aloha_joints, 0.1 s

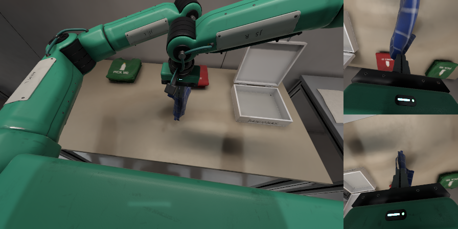R joints 117 14 -107 112 -78 71 -86, 472 31 1112, 16 1 -99, 0 100 1, 2. L joints 88 18 -77 86 -100 100 -114, 644 32 1111, 12 0 -99, -1 100 0, 2. Torso joints 693. Base. Head 8 55. Camera 128 10 1473, 56 8 -82, 14 -99 0
[1.533, 0.319, -1.341, 1.506, -1.741, 1.739, -1.981, 0.02, 2.050, 0.238, -1.868, 1.961, -1.361, 1.247, -1.499, 0.02, 0.693, 0.000, 0.000, 0.000, 0.139, 0.960]

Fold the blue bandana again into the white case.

[1.533, 0.316, -1.342, 1.503, -1.743, 1.739, -1.981, 0.01, 2.050, 0.241, -1.868, 1.963, -1.361, 1.246, -1.501, 0.00, 0.693, 0.001, -0.004, -0.001, 0.138, 0.960]
